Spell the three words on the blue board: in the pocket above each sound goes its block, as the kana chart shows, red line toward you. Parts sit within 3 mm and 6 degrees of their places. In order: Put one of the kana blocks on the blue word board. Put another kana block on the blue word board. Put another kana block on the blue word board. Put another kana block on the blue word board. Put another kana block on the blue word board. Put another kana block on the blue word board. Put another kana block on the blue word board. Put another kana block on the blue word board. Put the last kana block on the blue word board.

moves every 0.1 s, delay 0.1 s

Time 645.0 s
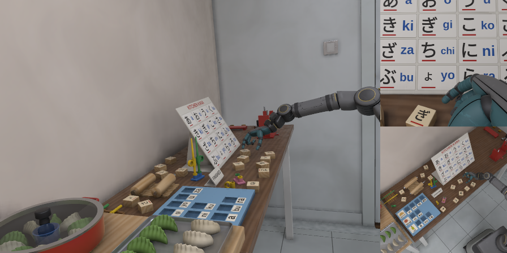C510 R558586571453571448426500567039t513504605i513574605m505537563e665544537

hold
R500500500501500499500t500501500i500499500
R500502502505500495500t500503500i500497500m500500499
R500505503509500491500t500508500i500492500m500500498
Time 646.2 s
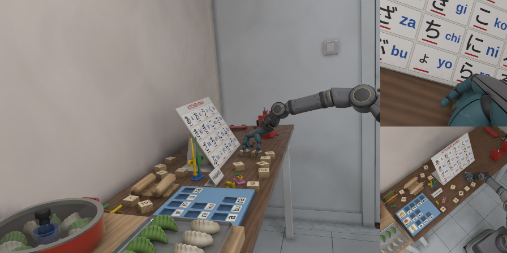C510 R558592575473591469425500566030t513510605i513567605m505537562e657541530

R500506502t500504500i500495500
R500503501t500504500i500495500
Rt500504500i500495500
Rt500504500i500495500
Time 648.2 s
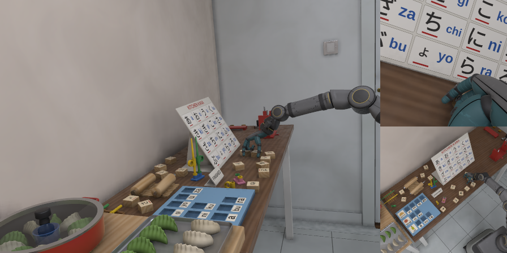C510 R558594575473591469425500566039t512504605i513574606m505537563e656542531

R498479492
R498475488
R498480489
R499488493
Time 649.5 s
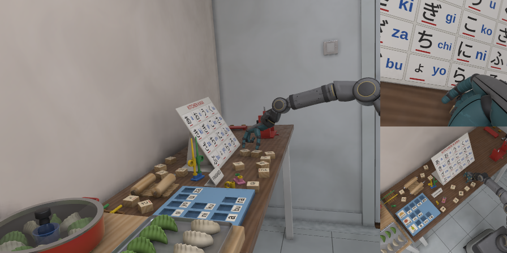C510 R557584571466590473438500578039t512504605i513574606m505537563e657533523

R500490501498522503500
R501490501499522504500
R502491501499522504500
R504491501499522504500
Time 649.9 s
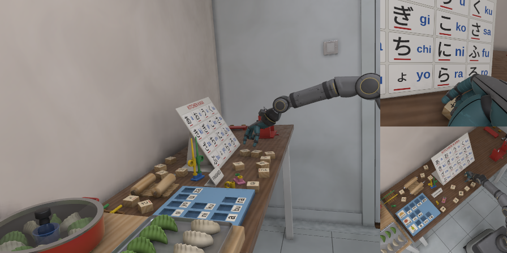C510 R557581572456588481462500592039t512504605i513574606m505537563e655528515

R506494501499522504500
R507495500500522504500
R509498499500522504500
R510499498501523504500
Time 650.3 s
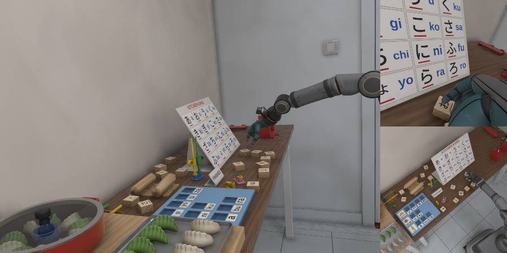C510 R559578572447585494489500599039t512504605i513574606m505537563e652525506

R512502498501523504500e495497481
R513503497501522505500
R514506497501522504500
R514507496501522504500
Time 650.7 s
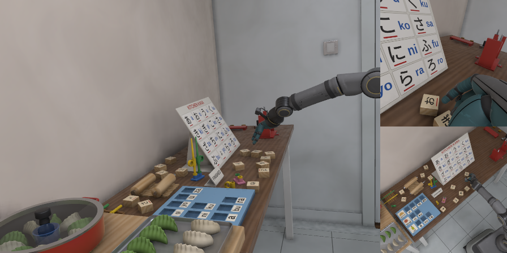C510 R563578572443582510517500599039t512504605i513574606m505537563e650524499

R514509496502523504500
R514510496502522504500
R512509497502522504500
R510509498502521503500
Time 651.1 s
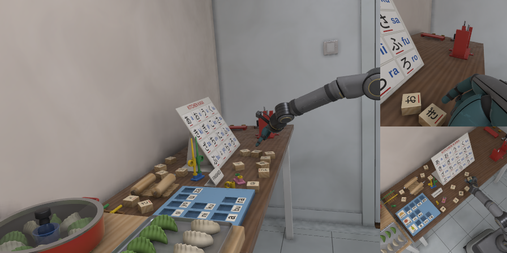C510 R568581571444578528544500590039t512504605i513574606m505537563e648525493

R507508500502518502500
R503506501502513502500
R502504502501508501500
hold
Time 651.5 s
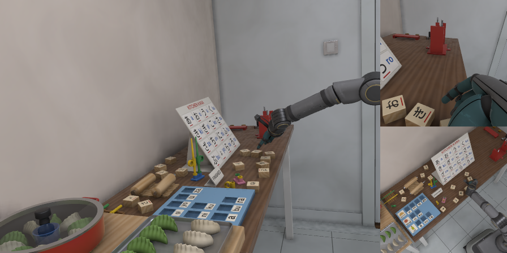C510 R571584571449575542564500577039t512504605i513574606m505537563e643528490

hold
hold
R496507510500499500500t501501500i500499500
R491513519
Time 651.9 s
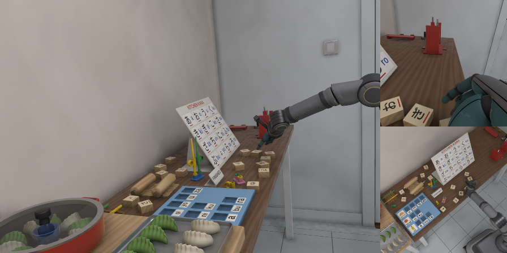C510 R571585572450575544566500575039t512504605i513574606m505537563e642529490

R490517523500499500500t500506500i500495500m500500498
R492516520t500503500i500498500m500499500
R495513514t500503500i500497500m500499500
R495511510t500502500i500497500m500500501
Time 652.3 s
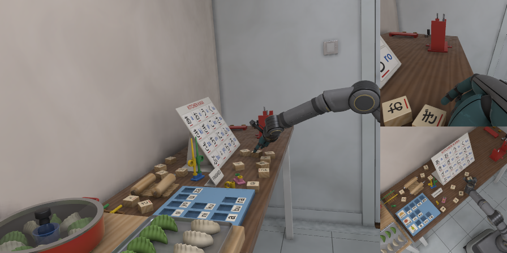C510 R568591579450575543565500576034t513507605i513571606m505536562e637534494

R497509507t500503500
R498508505i500497500
Rt500503500i500496500
Rt500504500i500495500
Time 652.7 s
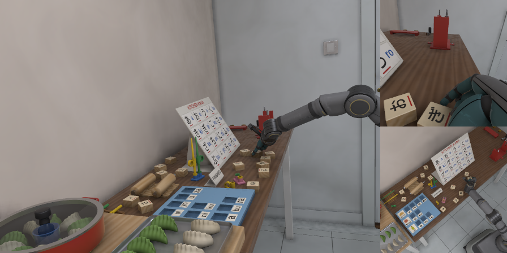C510 R566594581450575543565500576030t513510605i513568606m505537563e635537496

Ri500495500
Rt500504500i500494500
Rt500504500i500493500
Rt500504500i500493500
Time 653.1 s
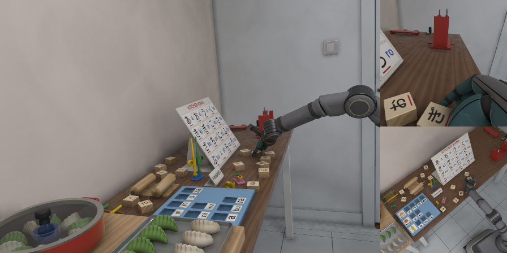C510 R566595581450575543565500576023t513513605i513562606m505537563e635537497

Rt500503499i500495499
R500498501t500508499i501492498m500500498
R500486501t501513498i502488497m500500497
R499472499500499500500t501514498
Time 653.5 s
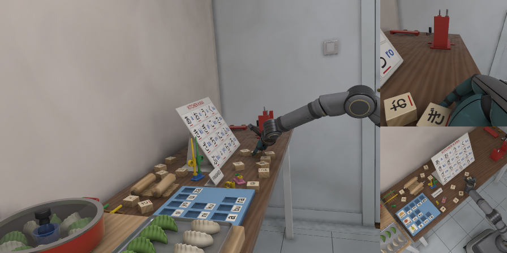C510 R566594582450575543565500576022t513513605i513560606m505537562e635537497

R493460488500497500500t501515498i501487497m500500497
R484458475500494500500m500500497
R475460462500493500500
R471466457500493500500m500500497
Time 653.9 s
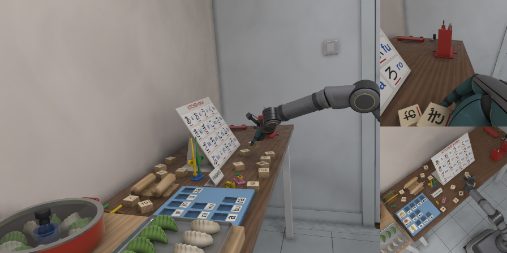C510 R562580576448575541561500579021t513514605i513560606m505537558e638533495

R469475455500494500500
R471483459499495500500
R480492473499496500500m500500498
R491497488
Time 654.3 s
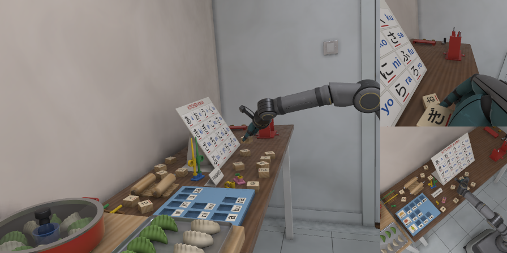C510 R552571559445575537555500583021t513514605i512560606m505537556e638533490

hold
Rm500501498
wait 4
R500499502
hold
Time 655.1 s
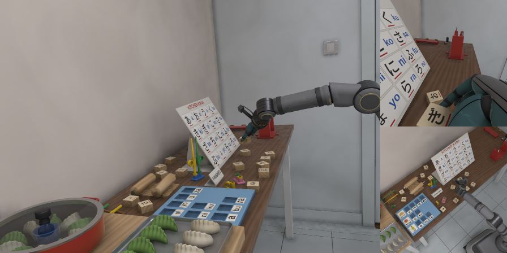C510 R551571557444575536554500584022t513514605i512560606m505538553e637533489

hold
hold
hold
B501505501
B504515504
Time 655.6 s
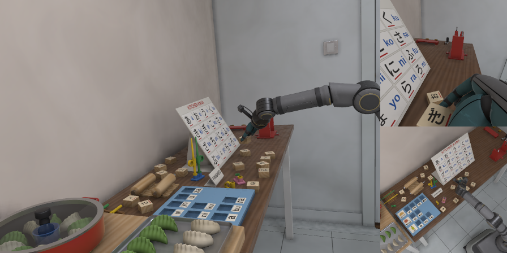C510 R550571558444575536554500584022t513514605i512560606m505538553e637533490

R500500499 B506526507
B508536509
B510544511
B513552513
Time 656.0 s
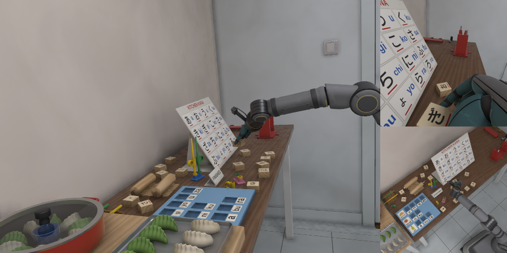C510 R541571546444575534552500585022t513514605i512560606m505538553e630533481

B514559515
B515564516
B515567516
B515568517
